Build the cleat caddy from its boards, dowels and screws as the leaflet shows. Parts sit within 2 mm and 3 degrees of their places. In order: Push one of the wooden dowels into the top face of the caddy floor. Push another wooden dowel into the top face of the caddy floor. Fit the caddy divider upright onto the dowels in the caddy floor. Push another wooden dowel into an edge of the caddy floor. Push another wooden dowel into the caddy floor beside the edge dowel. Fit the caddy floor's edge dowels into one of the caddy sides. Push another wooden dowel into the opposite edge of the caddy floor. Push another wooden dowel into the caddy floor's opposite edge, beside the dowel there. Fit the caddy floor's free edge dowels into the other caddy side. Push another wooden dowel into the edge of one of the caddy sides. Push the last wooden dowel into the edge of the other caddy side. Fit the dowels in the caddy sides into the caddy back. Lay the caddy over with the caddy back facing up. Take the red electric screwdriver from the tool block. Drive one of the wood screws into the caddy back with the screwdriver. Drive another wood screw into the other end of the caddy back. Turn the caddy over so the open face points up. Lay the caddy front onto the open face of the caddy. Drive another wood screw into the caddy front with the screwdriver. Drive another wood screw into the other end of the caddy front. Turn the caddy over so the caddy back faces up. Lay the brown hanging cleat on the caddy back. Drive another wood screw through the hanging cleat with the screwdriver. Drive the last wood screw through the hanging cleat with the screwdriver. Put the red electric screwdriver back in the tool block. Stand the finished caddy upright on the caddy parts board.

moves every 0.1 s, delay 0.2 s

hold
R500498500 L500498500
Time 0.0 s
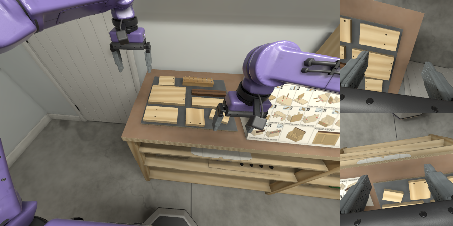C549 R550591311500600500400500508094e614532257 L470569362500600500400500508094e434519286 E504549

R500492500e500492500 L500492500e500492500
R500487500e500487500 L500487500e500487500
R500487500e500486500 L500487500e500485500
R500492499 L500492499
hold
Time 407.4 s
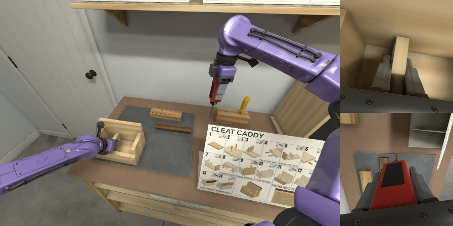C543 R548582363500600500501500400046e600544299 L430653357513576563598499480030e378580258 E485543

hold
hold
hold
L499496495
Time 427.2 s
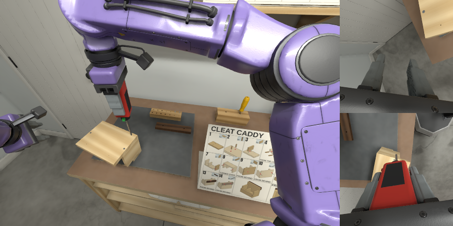C543 R465564323500600503501503400046e544523296 L391595325481578560559558444040e368562215 E485543

R482495490498499500500 L540515476491478457500
R485496491 L537516477490481463500
R487496493 L529520482492487473500
R490497494 L519524488495492483500
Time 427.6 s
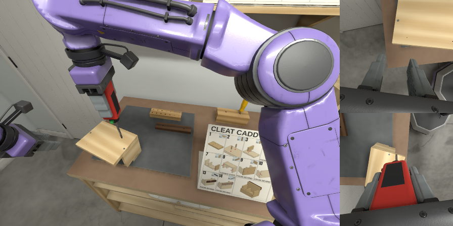C543 R458562320500600500502500400046e537523294 L403600317507586550590516460040e368566213 E485543

R493497496 L510520494497496491500
hold
L502505499
R501499500
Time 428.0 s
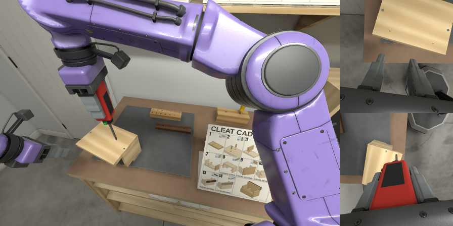C543 R455562319500600500502500400046e534524293 L407606314517587547594500466040e368569211 E485543

hold
hold
hold
hold
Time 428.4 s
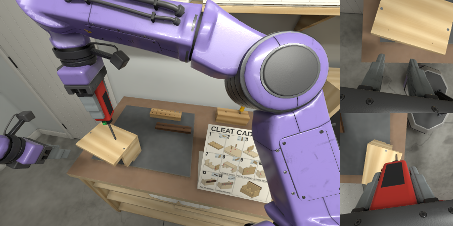C543 R456562319499600500502500400046e534524293 L407606314517587547594500466040e367570211 E485543

R500499501 L499500500
hold
L500501500
hold
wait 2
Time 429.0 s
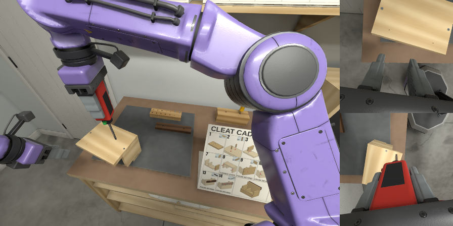C543 R455562319499600500502500400046e534524293 L407607314517587547594500466040e367570211 E485543

hold
L500499500 B500500497
B500500488
B500500474
B500500460
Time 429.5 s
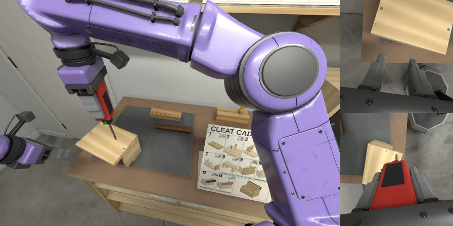C543 R455562319500600500502500400046e534524293 L407607314517587547594500466040e368570211 E485543

R503499501 L503500501 B500500448
L503500501500501500500 B500500438
R503499501500501500500 L502500501 B500500430
B500500424
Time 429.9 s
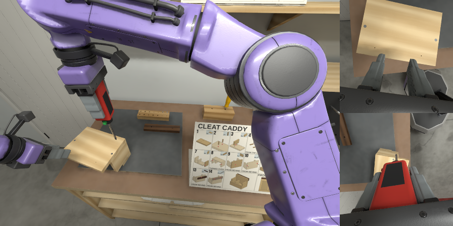C543 R456562319500600500502500400046e534524293 L407607314517587547594500466040e368569211 E485543

L501499500 B500500421
B500500421
B500500424
B500500428
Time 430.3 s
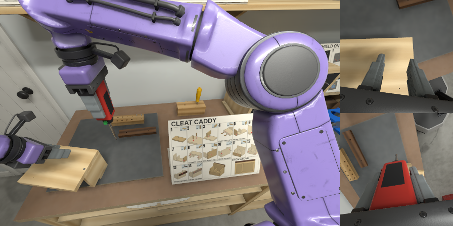C543 R456562319500600500501500400046e534524293 L407607315517587547594500465040e368569211 E485543

B500500435
B500500445
B500500457
R499499498 B500500470
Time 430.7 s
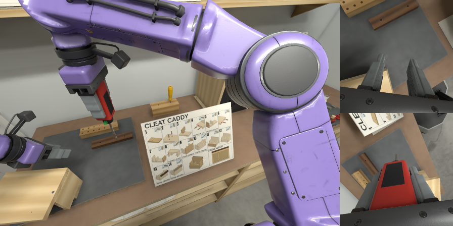C543 R456562319499600500501500400046e534524293 L407606315517587547594500465040e367569211 E485543

L499500498 B500500483
R498499498 L498500498
hold
R499499499500499500500
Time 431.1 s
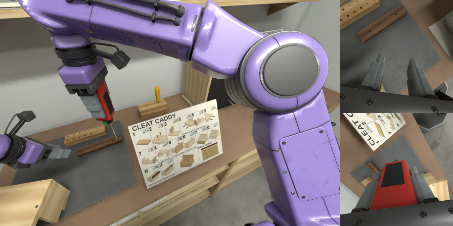C543 R456562319500600500501500400046e534524293 L407606314517587547594500465040e367569211 E485543

L500500499500499500500
R501499500
hold
hold
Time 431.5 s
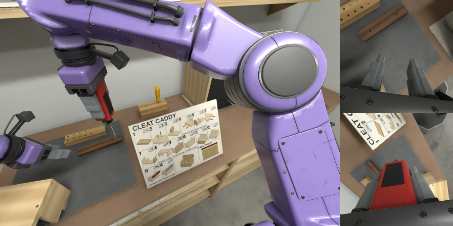C543 R455562319500600500502500400046e534524293 L407607314517587547594500466040e367570211 E485543

hold
L497509508497505502523
L493520518494511505500
L488534532490520509500
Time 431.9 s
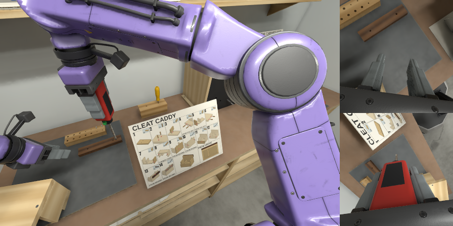C543 R455562319500600500502500400046e534524293 L407607315517587546594500465058e367569212 E485543

L484544543486527513500
L480552551484531515500
L479556555484533515500
L479560555484533515500
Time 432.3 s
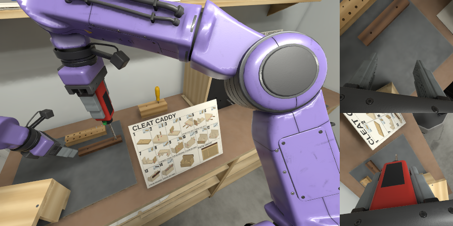C543 R455562319500600500502500400046e534524293 L402619326516594529582504443063e371556230 E485543

L480562552485532515500
L483561545486529514500
L486557537489525512500
L490549527492518508500
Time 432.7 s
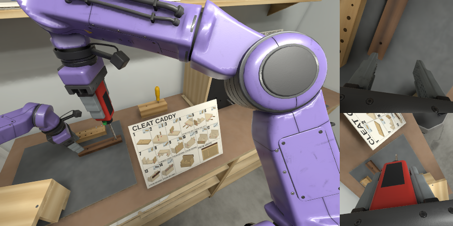C543 R455562319500600500502500400046e534524293 L395639343507599508557502418063e383557259 E485543

L494540518496511505500
L496526509
hold
L499505501
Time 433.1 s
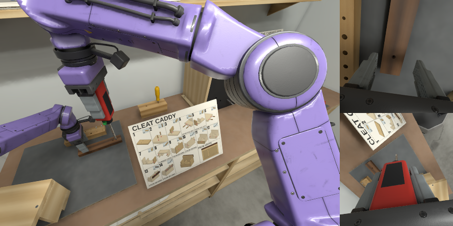C543 R455562319500600500502500400046e534524293 L393653350501600499543499409063e392566272 E485543

hold
hold
hold
L501505500
L501511501
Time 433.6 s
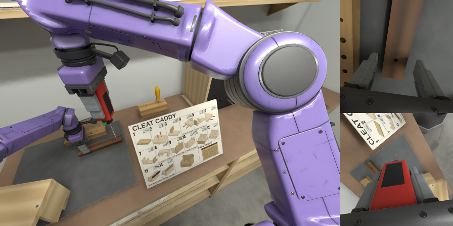C543 R455562319500600500502500400046e534524293 L393654350500600500542500409063e392567272 E485543

L501516501
L501518501
L500516500
L501514500
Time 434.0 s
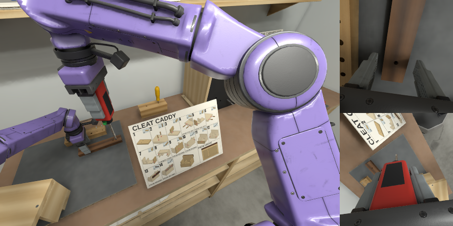C543 R455562319500600500502500400046e534524293 L393658351500600500542500409063e393570274 E485543

hold
L501504500
hold
hold
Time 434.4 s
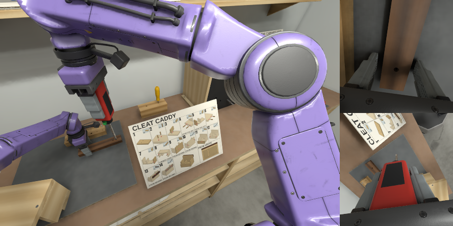C543 R455562319500600500502500400046e534524293 L393661351500600500542500409063e393572274 E485543

hold
L500500500500500500460
L500500500500500500460
L500500500500500500460
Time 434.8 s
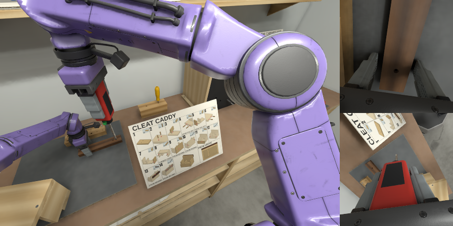C543 R455562319500600500502500400046e534524293 L393662351500600500542500409046e393572274 E485543

L500499499500500500490
L500499499500500500490
L500499499500500500490
hold
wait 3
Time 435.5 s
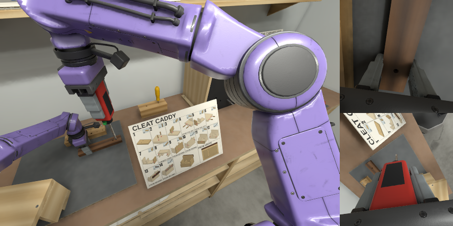C543 R455562319500600500502500400046e534524293 L393662350500600500542500409044e393572274 E485543

hold
hold
L501499500
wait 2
L500486498
L499471495500500498500
L496453483498500492500
L494442470496499484500
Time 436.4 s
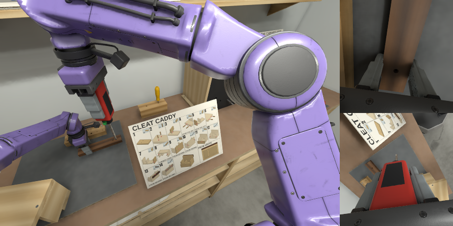C543 R455562319500600500502500400046e534524293 L393659350500600500542500409044e392570273 E485543

L491438457496498477500
L489438448497497473500
L486442442499496472500
L484446439502496473500
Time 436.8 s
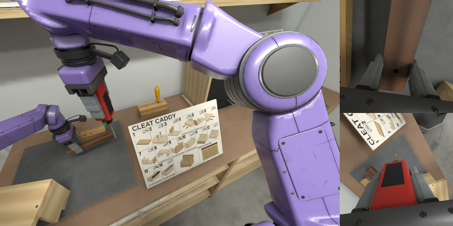C543 R455562319499600500502500400046e534524293 L390641339519598497542489410044e382562261 E485543

L482451436504495478500
L480456433507495483500
L478461431508496490500
L476466430509497495500
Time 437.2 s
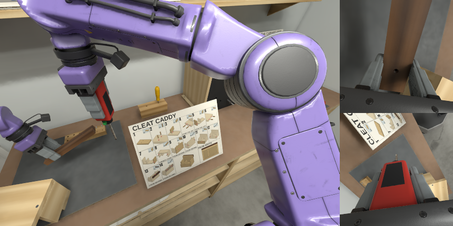C543 R455562319500600500502500400046e534524293 L384624320543590503543482412044e371561236 E485543

L475473430509499501500
L474479430508501507500
L473486429506504514500
L470492428503507520500
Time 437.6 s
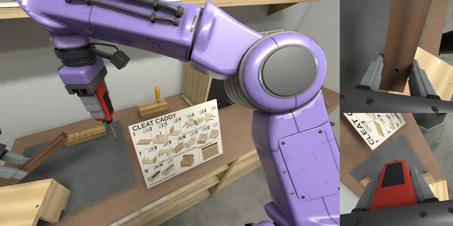C543 R455562319500600500502500400046e534524293 L375615298544589514545491411044e367574209 E485543

L468500425499513526500
L467508424494517529500
L470516432490519528500
L475521443489518524500
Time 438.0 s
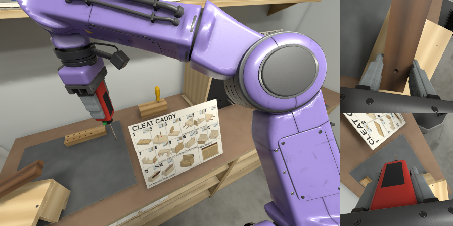C543 R455562319500600500502500400046e534524293 L366614275522597513535504406044e373592193 E485543

L482525460491513517500
L489525474494508510500
L494519486
hold
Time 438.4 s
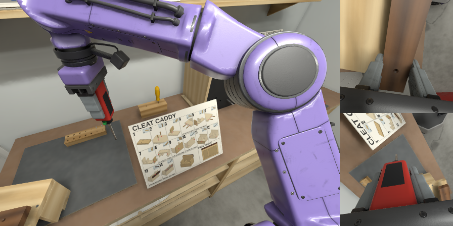C543 R455562319500600500502500400046e534524293 L359621260501600502519501402044e378593183 E485543

hold
hold
hold
L500502500500500499500
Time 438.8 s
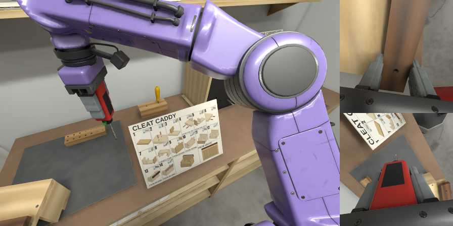C543 R455562319500600500502500400046e534524293 L358624259500600500517500402044e379594181 E485543

L499505501
L499507501
L500507501
L501506500
L501504500
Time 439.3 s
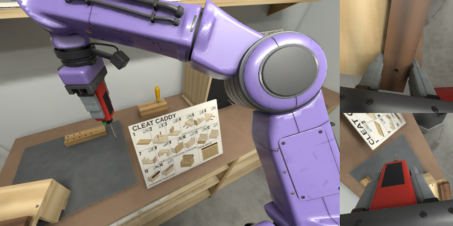C543 R455562319500600500502500400046e534524293 L357626259500600500517500402044e379595181 E485543

hold
hold
hold
L500500500500500500519
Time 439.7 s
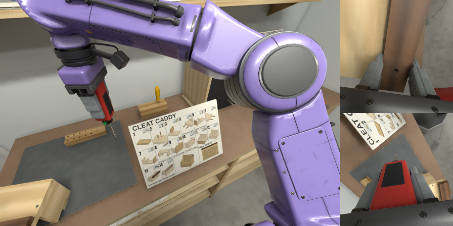C543 R455562319500600500502500400046e534524293 L358627259500600500517500402044e379595181 E485543

hold
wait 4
L501499499
L501495499
L501489499
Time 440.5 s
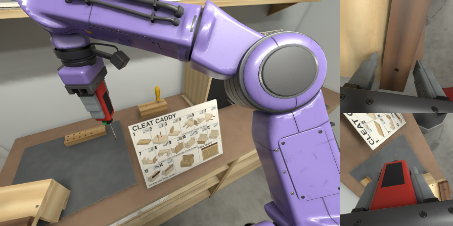C543 R455562319500600500502500400046e534524293 L358627259500600500517500402063e379595181 E485543

L501480500
L501474500
L501479500
hold
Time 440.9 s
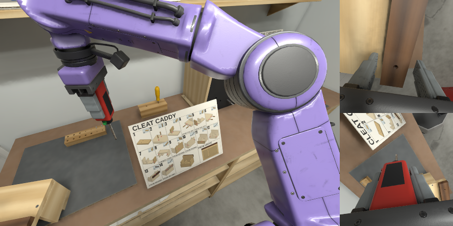C543 R455562319500600500502500400046e534524293 L358622259500600500517500402063e379593182 E485543

L500495500
hold
hold
hold
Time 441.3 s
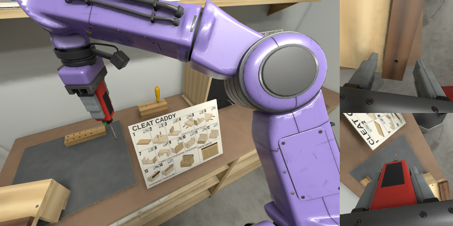C543 R455562319500600500502500400046e534524293 L358619259500600500517500402063e378592182 E485543

hold
R503486498499500501500 L501489499
R507472496497501503500 L501478501500499500500
R514455493490507509500 L504466508502496500500e492482508
R522446492482513514500 L509459518504493501500
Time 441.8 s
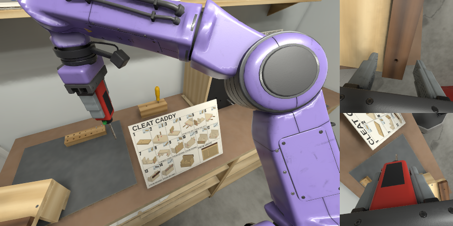C543 R456559318499600499501499400046e534523292 L358617259500600500518500402063e378591183 E485543

R530443493476520518500 L516457531508486502500
R538446496472524518500 L522459543511481502500
R547452499470528516500 L527465549514476500500
R556457502470530512500e567501509 L531471550515475498500
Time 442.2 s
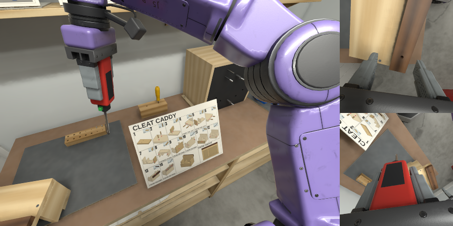C543 R465540316477594477483473405046e545520293 L362603269498600509533509406063e373586189 E485543

R565466506473530505500 L535476547515475495500
R572474510478529499500 L539478545515476493500
R577487514486527491500 L543481542514477491500
R579498518493525484500 L546483540514477489500
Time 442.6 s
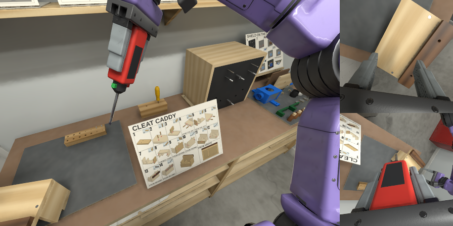C543 R482531318461584463461448424046e566520295 L372596282498598522554519418063e370583197 E485543

R580510521502523477500 L549485538513477487500
R578520523510522473500e533496479 L551487535512477484500
R574529525516520471500e533498479 L552488530511478482500
R569536525519519471500e533502482 L553490525509478480500
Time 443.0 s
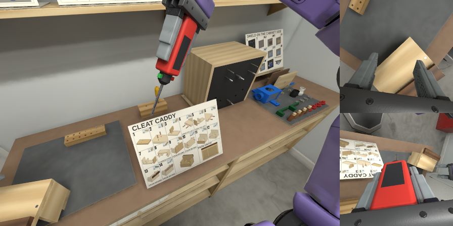C543 R507532324469590470433457439046e579520289 L386590295503594535575521438063e368577203 E485543

R560540524519515475500 L550491519507480481500
R550541521517512480500 L545493514505483482500
R537537517512507486500 L536494511504487485500
R526530513508504492500 L527495508503491489500
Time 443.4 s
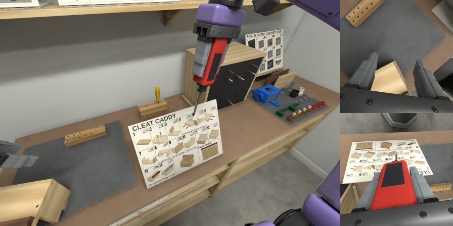C543 R527545331493599493415490448046e590522285 L402588302512589544590509458063e367573207 E485543

R514519508 L517497505502495493500
hold
R502503501 L503500501500499498500
L501500500
